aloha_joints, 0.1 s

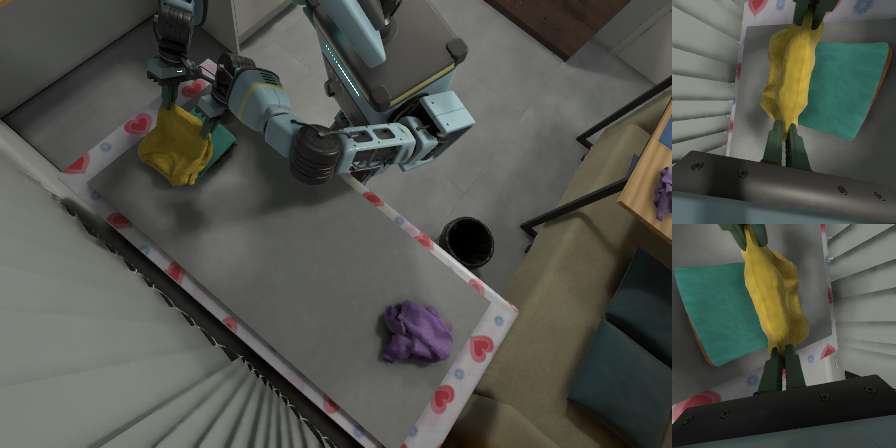R joints 104 52 -79 109 76 -68 -55, 554 -194 171, 46 30 -84, 79 31 54, 6. L joints 127 -1 -104 93 75 -81 24, 502 -71 173, 55 7 -83, -79 -29 -55, 6. Torso joints 472. Base. Camera 589 485 1086, -28 -17 -95, -85 51 16
[2.212, -0.025, -1.815, 1.616, 1.308, -1.419, 0.422, 0.06, 1.810, 0.902, -1.380, 1.899, 1.333, -1.186, -0.951, 0.06, 0.472, 0.000, 0.000, 0.000]

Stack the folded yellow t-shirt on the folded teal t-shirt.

[2.211, -0.027, -1.816, 1.619, 1.305, -1.420, 0.429, 0.04, 1.808, 0.907, -1.380, 1.907, 1.330, -1.183, -0.950, 0.04, 0.472, 0.000, 0.000, 0.000]
